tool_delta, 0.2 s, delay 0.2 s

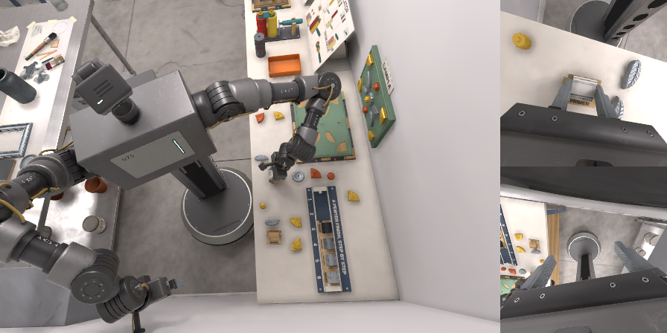R -347 836 -45, 0 100 0, -92 0 -39, 110. L -34 1201 426, -30 95 -3, -8 0 100, 41. Base. Camera 1247, -11 93 36, 99 11 0

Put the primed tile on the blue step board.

R500501500 L490478463511501464489 B500500500
